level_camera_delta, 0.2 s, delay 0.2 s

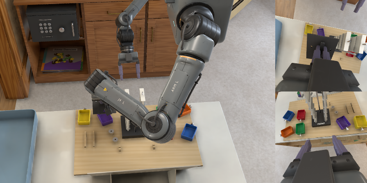R -21 1293 1358, 11 71 -70, -99 0 -16, 74. L -129 1178 1093, -5 89 45, 100 1 9, 11. Base. Camera 1449, 1 72 70, 100 -1 0

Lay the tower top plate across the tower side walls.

R500500501500500500500 L584474536486501497489
